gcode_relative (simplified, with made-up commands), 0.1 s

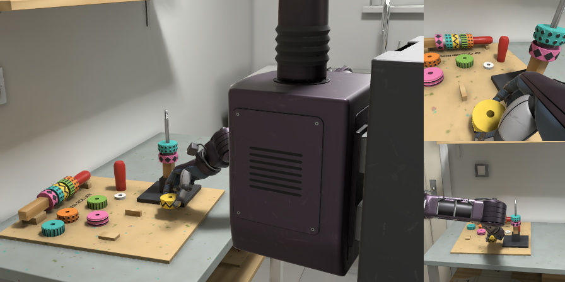R 495 -324 54, 27 47 -84, 87 -50 0, 29, tips 13 10 104, 13 67 105, 5 37 56, -8 34 51, -18 33 46. Base. Camera -188 607 541, 50 -82 -29, -86 -51 -2

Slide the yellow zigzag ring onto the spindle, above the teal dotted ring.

G91 G1 X3.5 Y-4.4 Z20.5 A0.1 B-0.1 C0.3 S14.0
M100 (middle) 0.0 0.0 -1.6
M100 (ring) 0.1 -0.1 -1.0
